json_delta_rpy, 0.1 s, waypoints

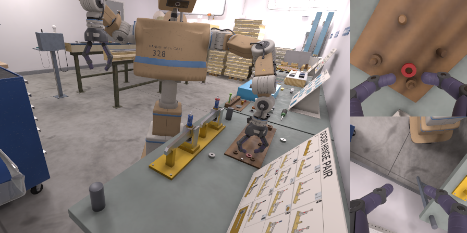R 357 -291 1147, 0 0 -100, 12 99 0, 50, tips 0 -33 146, 0 33 147. L 467 388 846, 0 0 -100, -12 99 0, 36, tips 0 26 130, 0 -26 131. Base. Camera 1149 36 1311, -91 1 -42, -2 100 8

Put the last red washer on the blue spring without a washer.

{"right": {"position": {"x": 0.4, "y": -0.2, "z": -0.2}, "rotation": {"roll": -0.1, "pitch": -0.1, "yaw": 0.0}, "thumb": {"thumb_x": 0.0, "thumb_y": -0.6, "thumb_z": -0.8}, "index": {"index_x": 0.0, "index_y": -0.2, "index_z": 0.2}}, "left": {"position": {"x": 0.1, "y": -0.5, "z": -16.0}, "rotation": {"roll": -0.3, "pitch": 0.4, "yaw": -0.5}, "thumb": {"thumb_x": 0.0, "thumb_y": -0.2, "thumb_z": 0.0}, "index": {"index_x": 0.0, "index_y": 0.2, "index_z": -0.1}}, "base": {"forward": 0.1, "left": -0.1, "turn_left": 0.0}}
